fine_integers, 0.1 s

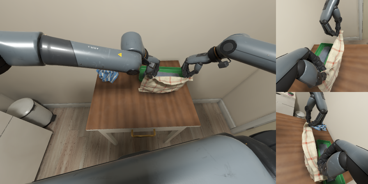R 445 -355 1004, -11 6 -99, 77 63 -5, 0, tips 17 45 121, 24 54 123, 6 56 124, -13 51 121. L 475 -166 1013, -14 -1 -99, -57 82 7, 0, tips 18 -43 121, 24 -57 124, 6 -57 124, -13 -53 121. Base. Head -13 56. Camera 119 -16 1440, 54 -12 -83, -22 -98 0
44540,-35478,100409,-12951,-27247,-85,0,1732,4503,12102,2414,5399,12330,560,5586,12448,-1293,5112,12120,47513,-16649,101275,9143,-28668,-516,0,1763,-4289,12104,2443,-5724,12384,560,-5663,12355,-1311,-5319,12133,0,0,0,-2233,9854

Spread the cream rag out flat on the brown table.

45169,-36169,102610,-12686,-26998,50,0,1842,5249,11797,2415,4829,12094,560,5311,12274,-1301,5104,12121,48398,-17114,103337,8866,-28492,-681,0,1863,-5080,11801,2343,-5024,12110,560,-5517,12317,-1329,-5311,12135,13,0,0,-2233,9854
